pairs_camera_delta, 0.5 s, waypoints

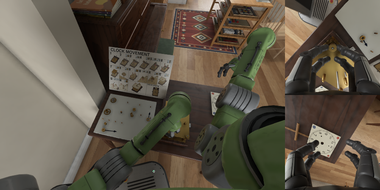R 486 -84 714, 0 57 82, -21 -80 55, 69, tips 18 -43 146, 18 43 147, -18 43 147, -18 -43 147. L 130 176 646, 0 57 82, -56 -68 47, 17, tips 19 16 147, 18 -17 146, -18 -13 146, -18 12 146. Base. Camera 746, 0 -57 -82

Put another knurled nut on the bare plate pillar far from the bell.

R: position x=+0 y=+0 z=+0 rotation rx=+0.2 ry=+0.0 rz=+0.0 grip=-1 index index_x=+0 index_y=+0 index_z=+0 middle middle_x=+0 middle_y=+0 middle_z=+0 ring ring_x=+0 ring_y=+0 ring_z=+0 | L: position x=+1 y=+16 z=-11 rotation rx=+0.1 ry=+37.9 rz=+55.4 grip=-15 thumb thumb_x=-1 thumb_y=-4 thumb_z=-1 index index_x=+1 index_y=+3 index_z=-1 middle middle_x=+0 middle_y=-1 middle_z=+0 ring ring_x=+0 ring_y=+1 ring_z=+0 | base forward=+0 left=+0 turn_left=+0.0
